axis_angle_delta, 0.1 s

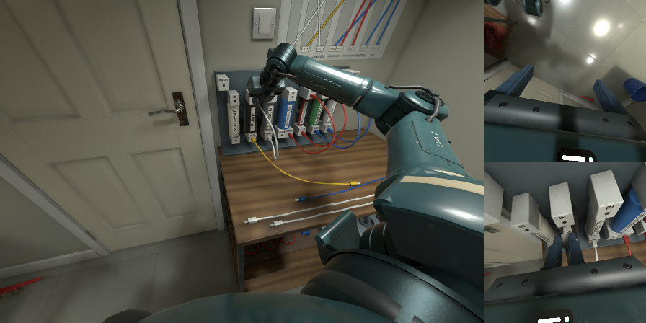R 589 -445 268, 70 -23 -67, -32 -95 -1, 14. L 301 379 210, 0 0 -100, 1 100 0, 110. Base. Head -34 38. Camera 101 -48 460, 65 -44 -61, -56 -83 0

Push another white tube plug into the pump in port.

right position: 0.2 -0.2 0.0; rotation: -0.07 -0.54 -0.84 0.2; gripper: 0.0
left position: 0.0 0.0 0.0
base: 0.0 0.0 0.0
